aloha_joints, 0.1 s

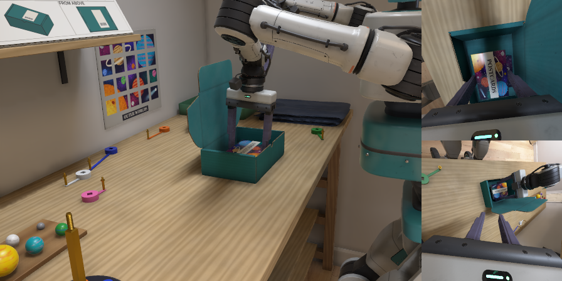R joints 112 61 -96 81 -47 88 46, 491 -264 1051, 2 62 -79, 36 73 58, 40. L joints 108 8 -112 93 -77 69 -12, 440 -10 852, 7 0 -100, 100 -3 7, 90. Torso joints 294. Base. Camera 65 983 1216, 42 -85 -31, -90 -43 -4
[1.882, 0.137, -1.961, 1.627, -1.340, 1.209, -0.202, 0.70, 1.947, 1.068, -1.679, 1.408, -0.818, 1.540, 0.797, 0.31, 0.294, 0.000, 0.000, 0.000]

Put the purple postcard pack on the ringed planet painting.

[1.883, 0.136, -1.962, 1.626, -1.339, 1.209, -0.194, 0.78, 1.947, 1.068, -1.679, 1.408, -0.818, 1.540, 0.797, 0.29, 0.294, 0.000, 0.000, 0.000]
